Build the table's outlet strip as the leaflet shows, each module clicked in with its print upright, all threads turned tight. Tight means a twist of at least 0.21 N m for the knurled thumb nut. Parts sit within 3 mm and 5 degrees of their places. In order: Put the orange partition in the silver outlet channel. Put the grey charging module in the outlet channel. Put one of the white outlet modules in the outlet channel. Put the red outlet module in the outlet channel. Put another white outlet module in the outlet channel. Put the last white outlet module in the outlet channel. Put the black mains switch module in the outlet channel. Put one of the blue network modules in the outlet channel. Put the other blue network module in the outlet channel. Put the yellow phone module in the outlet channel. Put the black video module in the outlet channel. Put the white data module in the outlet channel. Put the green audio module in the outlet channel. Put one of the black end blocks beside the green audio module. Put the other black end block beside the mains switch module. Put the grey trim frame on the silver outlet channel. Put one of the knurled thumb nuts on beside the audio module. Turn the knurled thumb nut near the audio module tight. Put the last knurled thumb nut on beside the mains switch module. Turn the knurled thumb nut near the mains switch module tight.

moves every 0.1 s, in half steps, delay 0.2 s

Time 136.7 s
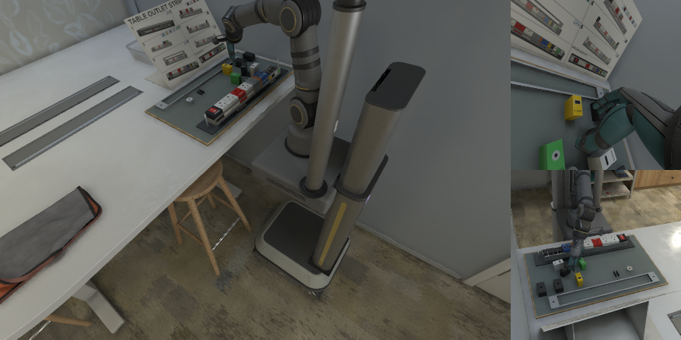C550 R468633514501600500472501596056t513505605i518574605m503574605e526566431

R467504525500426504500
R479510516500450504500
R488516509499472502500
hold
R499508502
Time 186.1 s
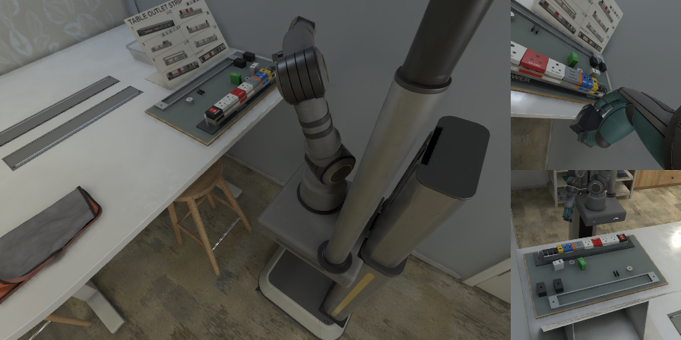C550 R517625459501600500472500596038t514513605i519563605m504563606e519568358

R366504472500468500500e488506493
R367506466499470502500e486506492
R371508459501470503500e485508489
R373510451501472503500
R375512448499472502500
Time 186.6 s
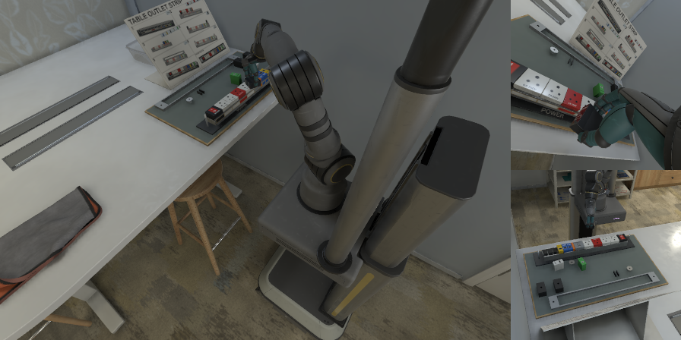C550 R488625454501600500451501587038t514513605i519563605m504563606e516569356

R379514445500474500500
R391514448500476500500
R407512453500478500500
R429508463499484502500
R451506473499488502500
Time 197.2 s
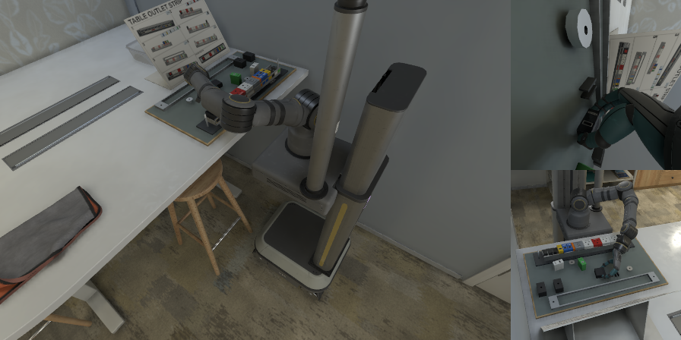C550 R445650492550570551429500570040t513512605i518565606m503564605e483608385

R501486503
R502478504496500502500i500482496
R502472504490500508500
R504470505483500518500
R506470506472500528500
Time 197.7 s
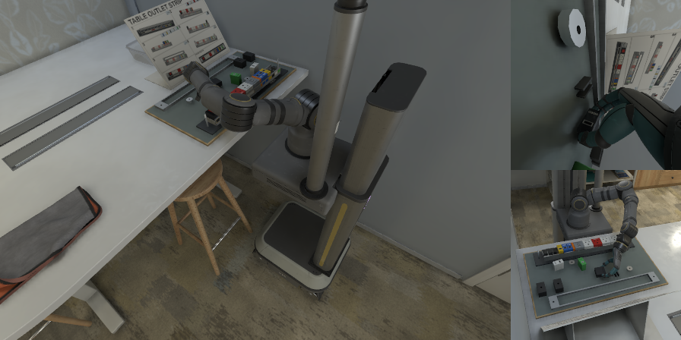C550 R445648492550570550429500570039t513513604i518564605m503564605e483607385

R508470510465500535500
R510470511457500542500
R509472512452500546500e553402568
R511476513449500551500e562406580
R511484513446500552500e567414591
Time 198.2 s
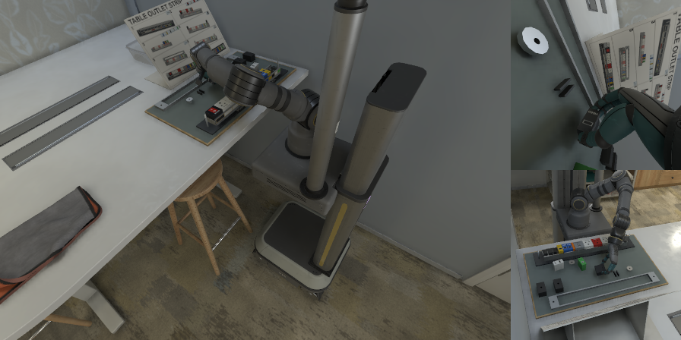C550 R446642492532589533429500570039t513513604i518564605m503564605e489591392

R511492513444500555500e574424599
R512498514444500555500
R512500514444500555500
R511502513445500554500
R509502512448500553500e510500571
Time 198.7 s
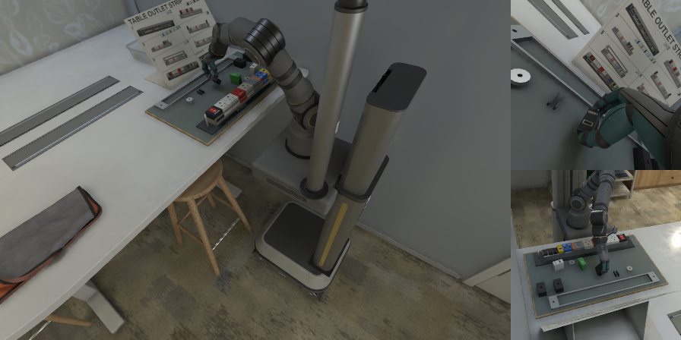C550 R447640494496600495429501570039t513513604i518564605m503564605e502574411

R509506512450500550500e483516557
R507506511454500547500e463530548
R507508511460500541500e456536544
R507508509465502535500e460536537
R506508506476502525500e469528528
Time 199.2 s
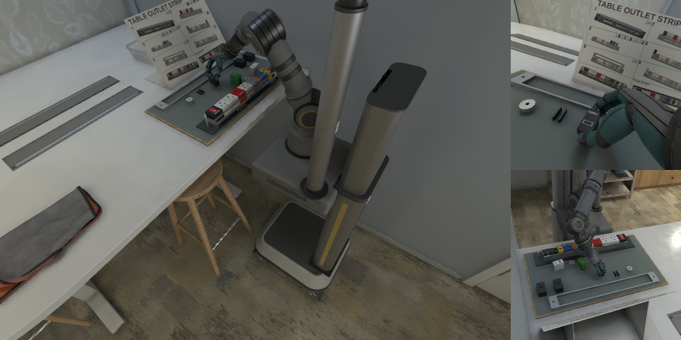C550 R447641495462584461429501570039t513513604i518564605m503564605e504574425

hold
R501502503494500506500
hold
hold
R500500500
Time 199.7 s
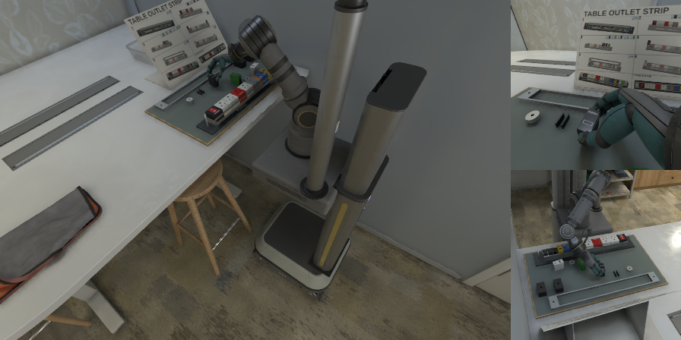C550 R448641495451572451429500571039t513513604i518564605m503564605e498579430

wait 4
R500500500
hold
hold
R500504500
R500508500
R502512501e487512499
R502514501e482514499
R502514501e482516499
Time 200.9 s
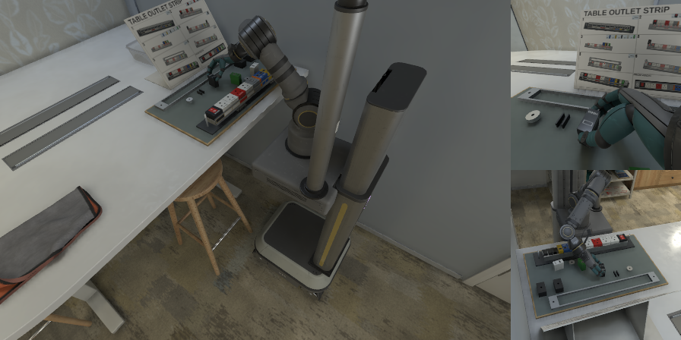C550 R448642495451572450429500570039t513513604i518564605m503564605e498579430

R502512501e487512499
hold
R500498500500500500500t500528493
hold
hold
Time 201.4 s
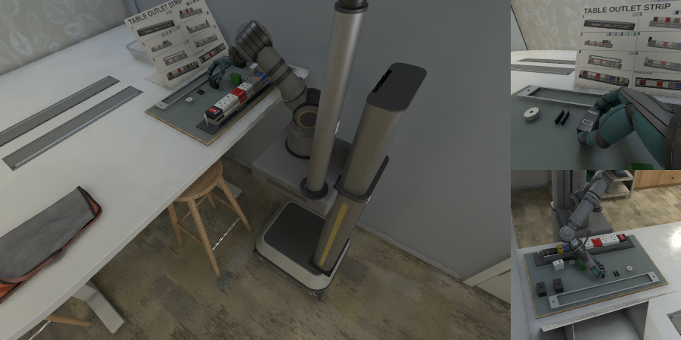C550 R448644495451571450429500570039t514513604i518564605m503564605e495582430

hold
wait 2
Rt500515498i500491499m500494499
Rt501500500i500500501m500499500
R500500500t500499500i500501500m500501500
Rt500499500i500502500m500502500
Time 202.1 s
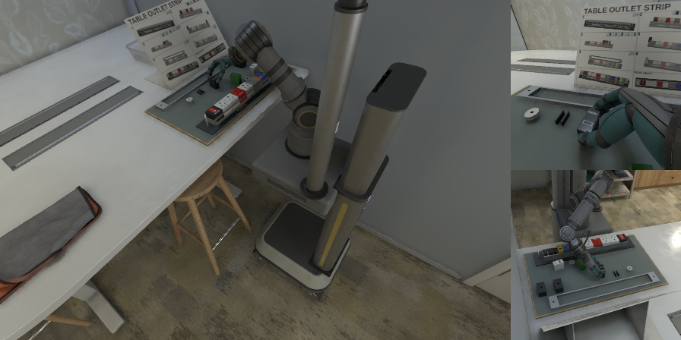C550 R448644495451571450429500570040t513512605i518564606m503564606e495581430

Rt500499500m500502500
Rt500498500i500503500m500503500
Rt500492500i500508500m500508500
R500498500501500498500t500493500
R498496499512500488500t500496500e506488482
